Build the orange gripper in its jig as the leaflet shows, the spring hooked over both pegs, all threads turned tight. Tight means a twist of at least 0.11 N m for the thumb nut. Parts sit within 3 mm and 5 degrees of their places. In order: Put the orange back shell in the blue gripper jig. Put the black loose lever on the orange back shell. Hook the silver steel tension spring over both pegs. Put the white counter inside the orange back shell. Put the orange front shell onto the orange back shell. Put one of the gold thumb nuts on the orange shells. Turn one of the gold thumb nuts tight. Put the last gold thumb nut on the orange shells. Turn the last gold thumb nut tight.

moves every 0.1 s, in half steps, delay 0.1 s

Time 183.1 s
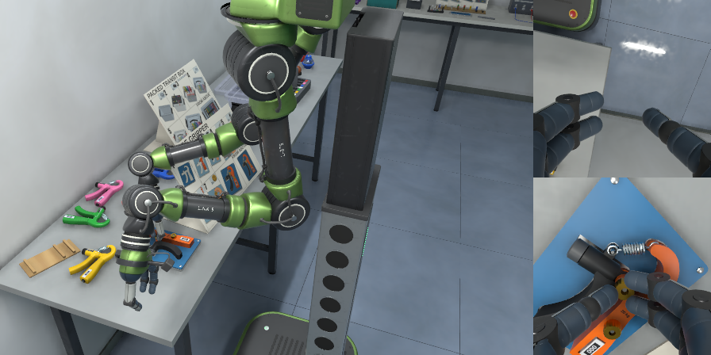C535 R420748521500600503470497595005t500488644i512511646m488510645e496671561 L433712429501600502479502402033t500526646i512476646m488476646e515678474

R498500501499626503500
R498500501499618503500
R498500501500608504500
R499500503500600504500
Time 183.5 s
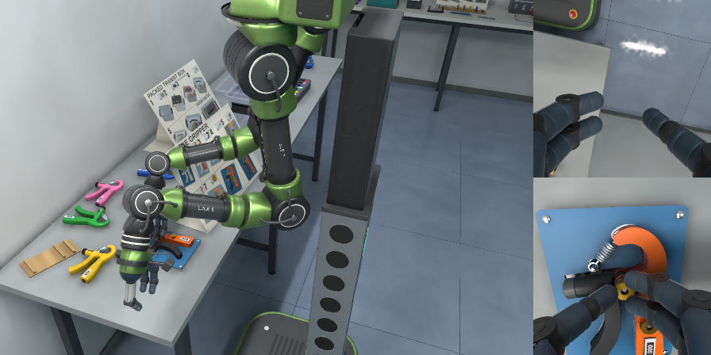C535 R419748521503600503543496590005t500488644i512510646m488509646e506675563 L433712429501600501479502402033t500526646i512476646m488476646e515678474

R499500503500588504500t500509497i500491496m500495498
R501500502500574504500t500507498i500492497
R501500502501548502500t500504499i500495498m500499499
R501500502501524502500
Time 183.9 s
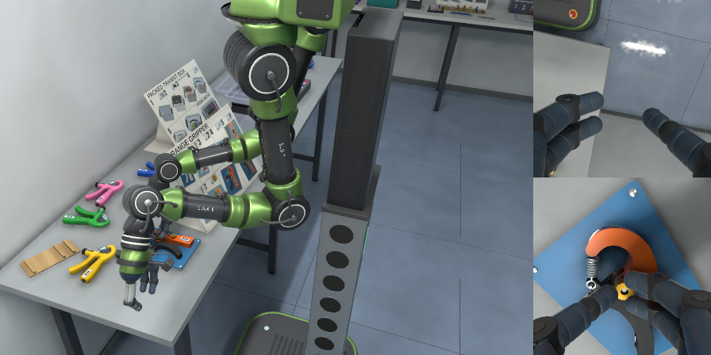C535 R419748522503600501582497558005t500487645i512510646m488510646e510676563 L433712429501600501479502402033t500526646i512476646m488476646e515678474

hold
Ri500495498
R503500501t500505498m500497499
Rt500504498i500496498
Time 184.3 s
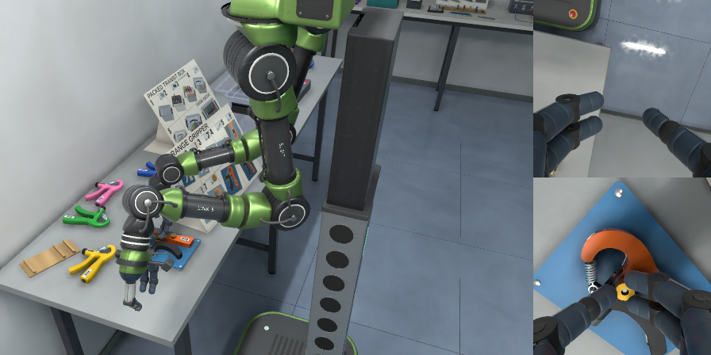C535 R419748522503600502585497552006t500487645i512511646m488511646e511676563 L433712429501600501479502402033t500526646i512476646m488476646e515678474

R503500501501494502500t500501500i500498500m500499500
R503498501501484502500t500499500i500501500m500501500
R502496499498458501500t500498500i500502500m500503500
R502496499498432501500t500497500i500503500m500504500
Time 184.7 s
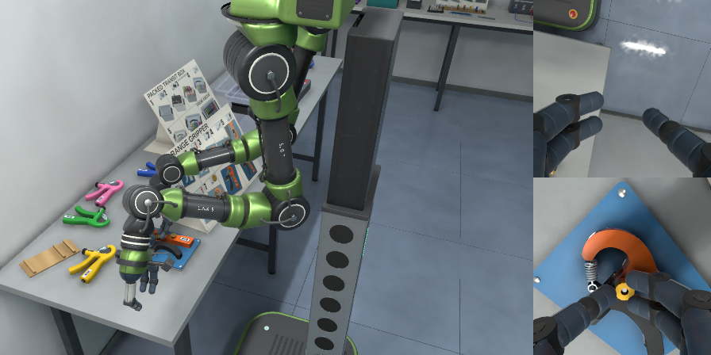C535 R419748522502600502580497560009t500486645i512512647m488511646e511676563 L433712429501600501479502402033t500526646i512476646m488476646e515678474

R502496499498412501500
R502496499498402501500
R502496499498390501500i500502500
R504498498498382501500i500502500m500501501
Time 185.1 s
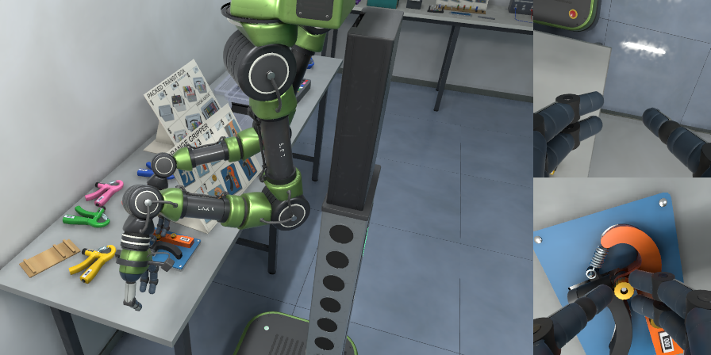C535 R419748521501600503534497594014t500484645i512515647m488515646e505675563 L433712429501600501479502402033t500526646i512476646m488476646e515678474

R504498500498374501500t500499501m500502501
R504498500500368500500
R505496502499364498500t500499500i500501500m500501500
R505496502501362497500
